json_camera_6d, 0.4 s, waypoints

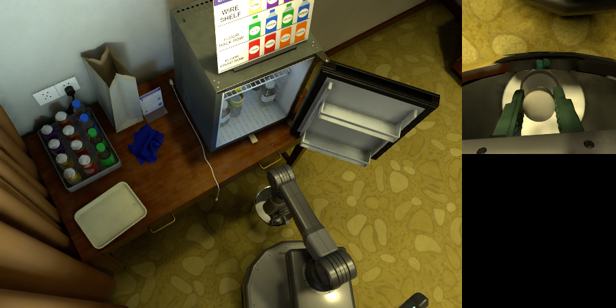R 265 372 2218, 2 55 83, -89 39 -24, 32. Base. Camera 2343, 9 -38 -92
{"arm": {"position": [0.265, 0.372, 2.218], "rotation": [0.462, 0.733, -0.500, -0.887, 0.395, -0.241], "gripper": 0.032}, "base": [0.000, 0.000, 0.000]}

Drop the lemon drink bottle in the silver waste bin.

{"arm": {"position": [0.265, 0.372, 2.219], "rotation": [0.462, 0.734, -0.498, -0.887, 0.394, -0.241], "gripper": 0.074}, "base": [0.000, 0.000, 0.000]}
